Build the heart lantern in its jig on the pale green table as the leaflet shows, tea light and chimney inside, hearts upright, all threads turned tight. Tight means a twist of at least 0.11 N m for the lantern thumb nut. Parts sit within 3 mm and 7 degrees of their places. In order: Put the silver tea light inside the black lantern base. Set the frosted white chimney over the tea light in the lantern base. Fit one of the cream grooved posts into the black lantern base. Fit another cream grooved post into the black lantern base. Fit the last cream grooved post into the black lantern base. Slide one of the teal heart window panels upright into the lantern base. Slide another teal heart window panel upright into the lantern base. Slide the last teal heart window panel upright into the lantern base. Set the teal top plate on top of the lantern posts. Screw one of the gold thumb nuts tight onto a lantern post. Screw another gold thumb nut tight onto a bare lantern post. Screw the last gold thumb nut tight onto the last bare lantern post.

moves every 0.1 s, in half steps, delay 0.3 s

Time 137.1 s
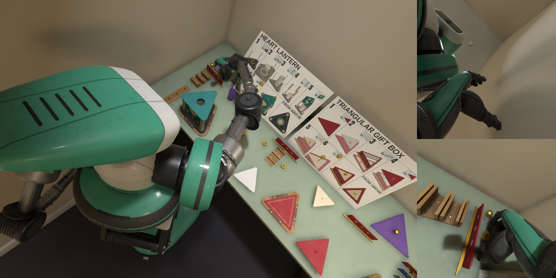C566 R539734447500600499456501590021t517522606i517572607m506543574r490540566l479539560e552660347 L397677355449447567439578515096t515512623i521394624m504394625r487393622l472396602e377688255

R499498502
R499498502
hold
hold
R500502500
R500506500
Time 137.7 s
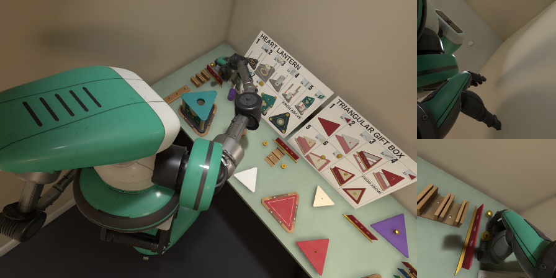C566 R539734447500600499456501590021t517522606i517572607m506543574r490540566l479539560e552660347 L397677355449447567439578515096t515512623i521394624m504394625r487393622l472396602e377688255

R501508498
R501508498
R501510498
R500510500
R500510500
R500508500
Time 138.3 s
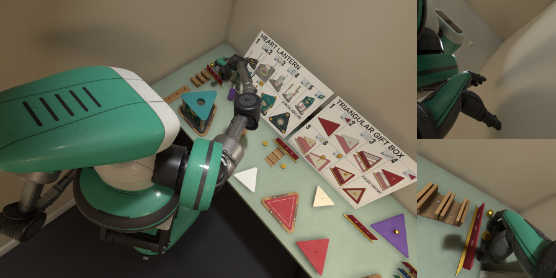C566 R539735447500600499456501590021t517522606i517572607m506543574r490540566l479539560e551661347 L397677355449447567439578515096t515512623i521394624m504394625r487393622l472396602e377688255

R500508497i500500501
R500498500
R500498500
hold
Ri499501501
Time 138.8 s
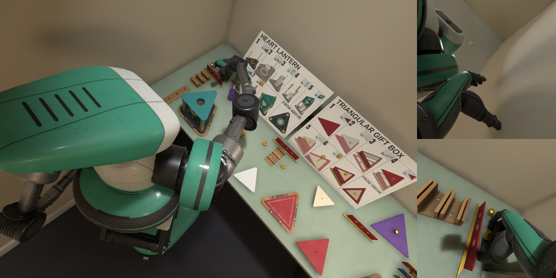C566 R539737447500600500456500590021t516522606i517572606m506543574r490540566l479539560e550662347 L397677355449447567439578515096t515512623i521394624m504394625r487393622l472396602e377688255

hold
hold
Rt501505500i501495500
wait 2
Rt500502500i500495500
Rt500501500i500495500
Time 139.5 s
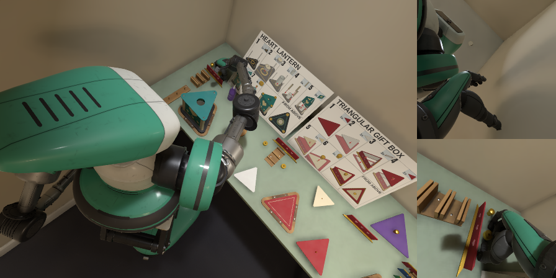C566 R539737447500600500456500590020t517522606i517571608m506543574r490540566l479539560e550662347 L397677355449447567439578515096t515512623i521394624m504394625r487393622l472396602e377688255

Rt500502500
Rt500503500i500495500
Rt500504500i500498500
Rt500500499
Rt501502498i501497498m500500497r500500498l500500498
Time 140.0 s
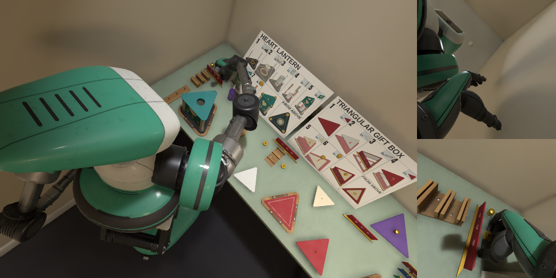C566 R539737447500600499456501590011t517527606i518563608m506543574r490540566l479539560e550662347 L397677355449447567439578515096t515512623i521394624m504394625r487393622l472396602e377688255

R500496500r500500497l501500497
R500488500t501504499i501496498m500500497
R500480500m500500497r500500497l501501497
R501476498m500500497r500500497
R501478498t499502499m500500497l500500498
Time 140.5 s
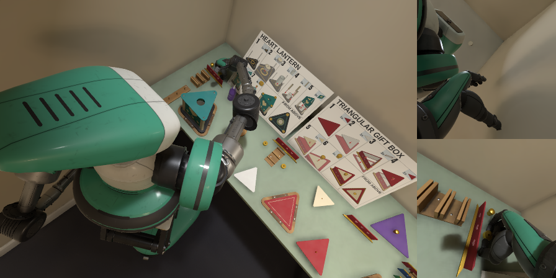C566 R539737447500600499456501590009t518529606i518562607m507543572r490540564l479539558e550662347 L397677355449447567439578515096t515512623i521394624m504394625r487393622l472396602e377688255

R500478500m500500497r500500497l500500498
R500484500
R500490500t500502499m500500497r500501498l500501498
hold
hold
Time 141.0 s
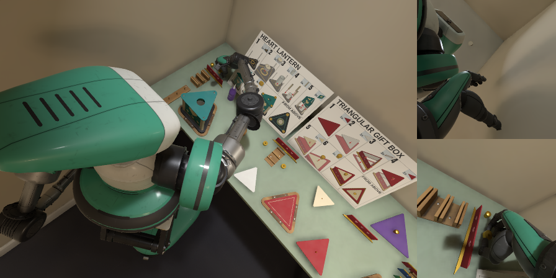C566 R539731447500600500456500590008t518530606i518562607m507543568r490540560l479540554e553659346 L397677355449447567439578515096t515512623i521394624m504394625r487393622l472396602e377688255

Rm500501499r499501499
R497490497502498501500
R495470493503496500500
R488452480508490496500
R469444456518476494500e568448455
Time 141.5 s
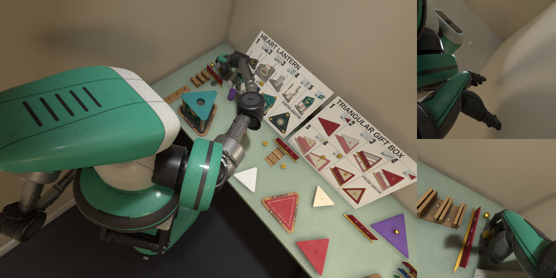C566 R539730447500600499456501590008t518530607i518562607m507544564r490541558l479541553e553658346 L397677355449447567439578515096t515512623i521394624m504394625r487393622l472396602e377688255

R454444434524464493500e578448437
R444446420528458492500e571458432
R441448418528454492500e560472433
R438450415525452492500e550484435
R436454414519450492500e539494446
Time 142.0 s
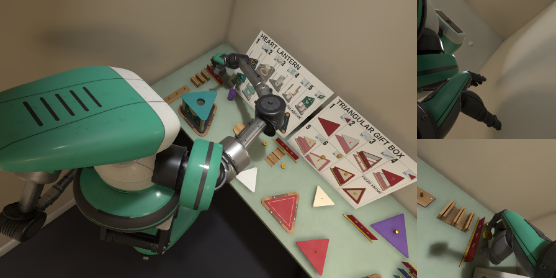C566 R532718437503599514440491579008t518530607i518562607m507544564r490542558l478541552e566649337 L397677355449446567439578515096t515512623i521394624m504394625r487393622l472396602e377688255

R435456416512450495500e530498454
R435460416502448494500e519498467
R435464416492448494500e507500488
R435468418485448493500e499492502
R435474421476450491500
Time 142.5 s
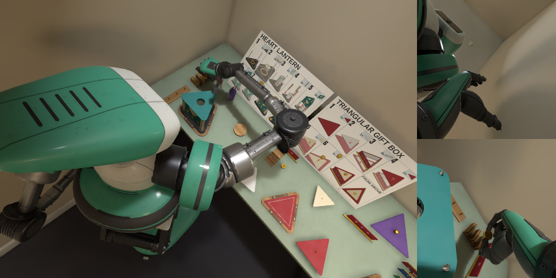C566 R516706416500595533412485545008t518530607i518562607m507544564r490542558l478541552e578644322 L397677355449446567439578515096t515512623i521394624m504394625r487393622l472396602e377688255

R439474427474452491500
R442480429471454492500
R449482440472460493500
R460486454479470494500e475490534
R474492471487480497500e481490523
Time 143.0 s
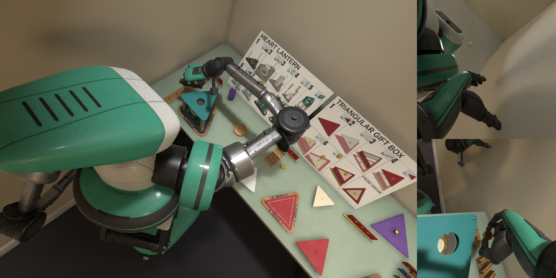C566 R500699395497599517400496505008t518530607i518562607m507544564r490542558l478541552e577642323 L397677355449447567439578515096t515512623i521394624m504394625r487393622l472396602e377688255

R489496486
hold
R500500500498500499500
R500500500
hold
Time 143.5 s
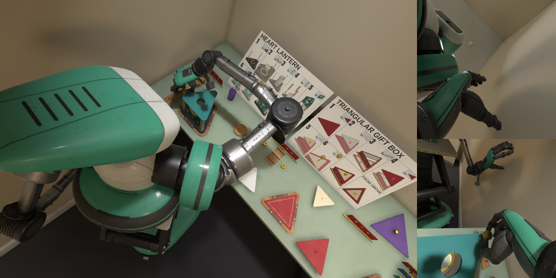C566 R493697386498600504401499486008t518530607i518562607m507544564r490542558l478541552e572640329 L397677355449447567439578515096t515512623i521394624m504394625r487393622l472396602e377688255

R500500500
R500504500
R500510500
R500512500
R500510503
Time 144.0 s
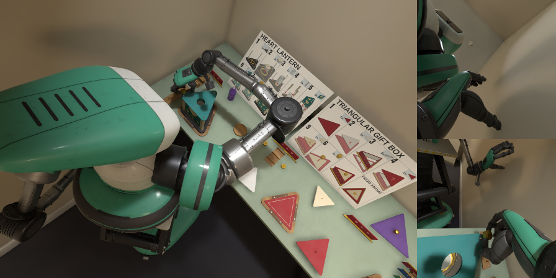C566 R493697386499600503401499486008t518530607i518562607m507544564r490542558l478541552e572640330 L397677355449447567439578515096t515512623i521394624m504394625r487393622l472396602e377688255

R500510503
R500510500
R500510500497500500500
R500510500
R500510500500500500500
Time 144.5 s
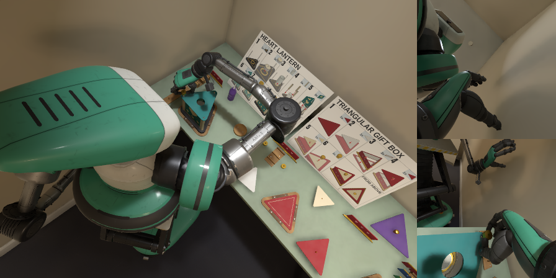C566 R493700386499600503401499486008t518530607i518562607m507544564r490542558l478541552e572641330 L397677355449447567439578515096t515512623i521394624m504394625r487393622l472396602e377688255

R500512500
R500510500
R500508500
R500504500
R500498500
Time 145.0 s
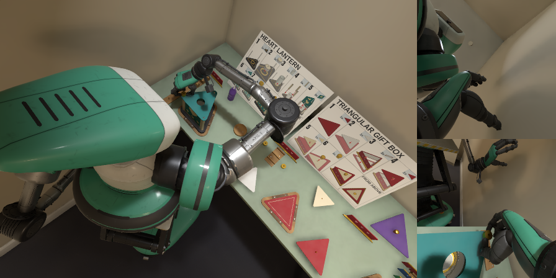C566 R493703386499600503401499486008t518530607i518562607m507544564r490542558l478541552e572642331 L397677355449447567439578515096t515512623i521394624m504394625r487393622l472396602e377688255

R500498500
hold
hold
hold
hold
Rt500505498
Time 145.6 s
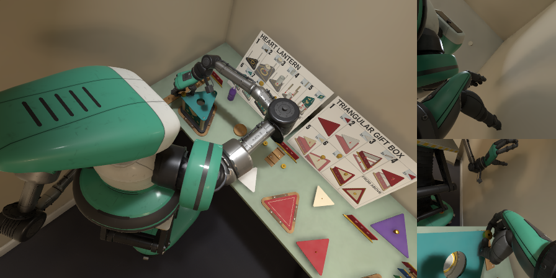C566 R493703386499600503401499486008t518530606i518562607m507544564r490542558l478541552e572643331 L397677355449447567439578515096t515512623i521394624m504394625r487393622l472396602e377688255

Rt500500499i500502499m500500502r500500502l500500501
Rt500497500i500505500m500500503l500500502
Rt498497500i503504500m500500503r500499503l500499503
Rt493499500i507501500m500500503
Rt489502500i511497500r500500502
Rt489503500i510496500m500500502r500500502l501500501
Rt493504500i505495500l501500501
Rt499505499i499494499m500500501l501500501
Rt504507499i496493498m500500501r500500501
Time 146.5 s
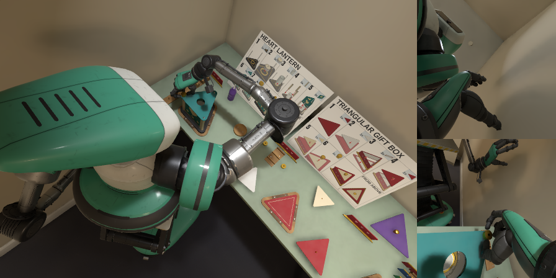C566 R493703386499600503401499486012t511528606i525566607m507544568r490541561l478540555e572643331 L397677355449447567439578515096t515512623i521394624m504394625r487393622l472396602e377688255

Rt505507499i496493498l500500501
Rt505505499i497496499m500500501r500500501
Rt505503499i497497499
Rt506503499i496498499
Rt507503498i495498498
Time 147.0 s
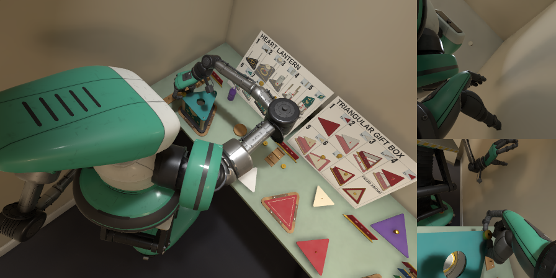C566 R493703387499600503401499486002t507534606i528558607m506544570r490541563l479540557e572643331 L397677355449447567439578515096t515512623i521394624m504394625r487393622l472396602e377688255

Rt508502498i495498498
Rt508503498i495497498
Rt508503498i495496498
Rt507503498m500500501r500500501
Rl501500501
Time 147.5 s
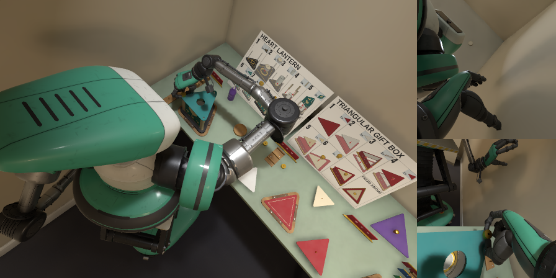C566 R493703386499600503401499486005t511533607i524562608m506544571r490541564l478540557e572643331 L397677355449447567439578515096t515512623i521394624m504394625r487393622l472396602e377688255

Rt502498499i499501500
Rt501497499i499504500
Rt500497499i500504499
Rt495498500i505502500
Rt490501500i510499500
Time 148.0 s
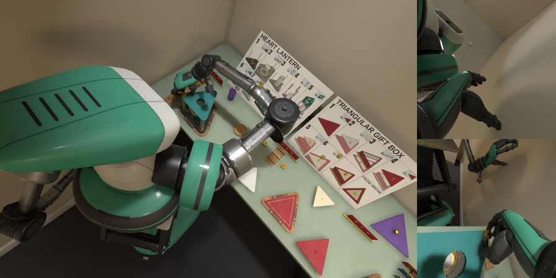C566 R493703387499600503401499486008t518531607i518563608m506544571r490541565l479540558e572643331 L397677355449447567439578515096t515512623i521394624m504394625r487393622l472396602e377688255

Rt487503500i512496500
Rt490504500i508495500
Rt496505500i502494499
Rt502506499i498493498
Rt505507499i496493498
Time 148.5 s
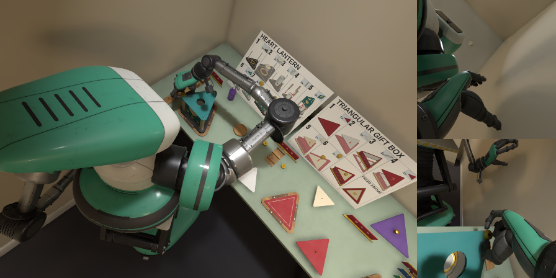C566 R493703386499600503401499486011t510529606i527565608m506544571r490541565l479540558e572643331 L397677355449447567439578515096t515512623i521394624m504394625r487393622l472396602e377688255

Rt505505499
Rt505504499i497497499
Rt505503499i496497499
Rt506502498i495498498
Rt508502498i495498498
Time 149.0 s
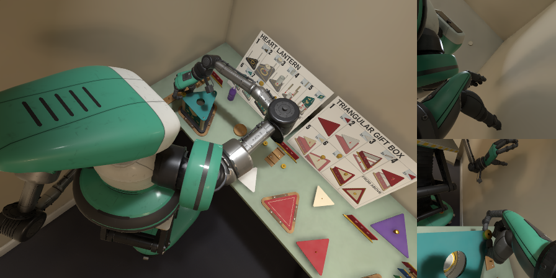C566 R493703386499600503401499486002t507535607i528558607m506544571r490541565l479540558e572643331 L397677355449447567439578515096t515512623i521394624m504394625r487393622l472396602e377688255

Rt509502498i495497498
Rt508503498i495496498
Rt507503498i496495498
hold
Rt503498499i498500499
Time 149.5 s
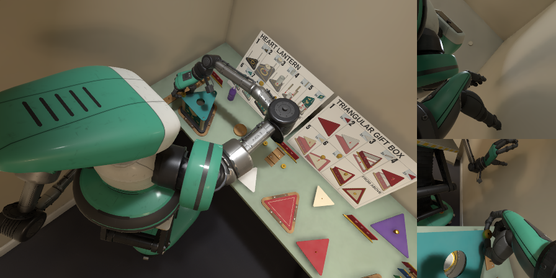C566 R493703387499600503401499486005t513533607i523562608m506544571r490541565l479540558e572643331 L397677355449447567439578515096t515512623i521394624m504394625r487393622l472396602e377688255

Rt502497499i499503500
Rt501497499i499504500
Rt497498500i503503500
Rt492500500i508500500
Rt487502500i512497500
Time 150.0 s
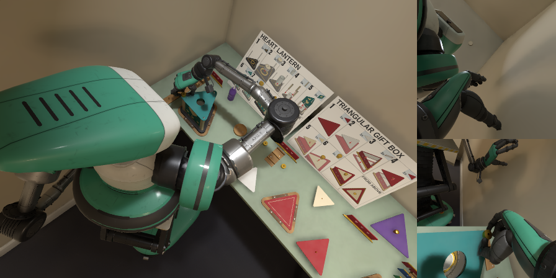C566 R493703386499600503401499486009t519530607i518564608m506544571r490541565l479540558e572643331 L397677355449447567439578515096t515512623i521394624m504394625r487393622l472396602e377688255

Rt488503500i510496500
Rt494504500i505495499
Rt500506499i499493498
Rt504508499i496492498
Rt506506499
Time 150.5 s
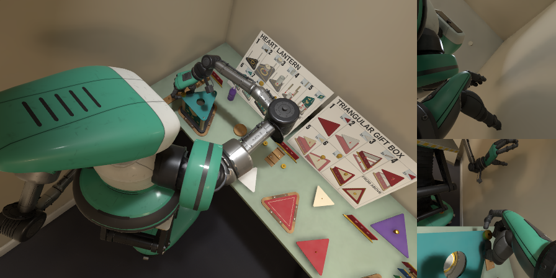C566 R493703386499600503401499486010t507530606i529564608m506544571r490541565l479540558e572643331 L397677355449447567439578515096t515512623i521394624m504394625r487393622l472396602e377688255

Ri497496499
Rt505503499i496497499
Rt506503498
Rt507503498i495498498
Rt508503498i495497498
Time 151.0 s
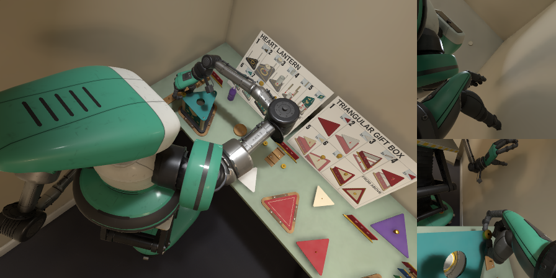C566 R493703387499600503401499486002t508534607i528558607m506544571r490541565l479540558e572643331 L397677355449447567439578515096t515512623i521394624m504394625r487393622l472396602e377688255

Rt508503497i494497497
Rt508503497i495496497
hold
Rt503498500i498499500
Rt502497500i499502500
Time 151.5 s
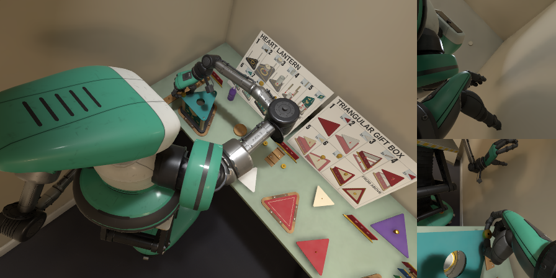C566 R493703387499600503401499486006t514533607i522563608m506544571r490541565l479540558e572643331 L397677355449447567439578515096t515512623i521394624m504394625r487393622l472396602e377688255

Rt501496500i499504500
Rt499498499i501503499
Rt494499499i506501499
Rt489501500i511498500
Rt487503500i512496500
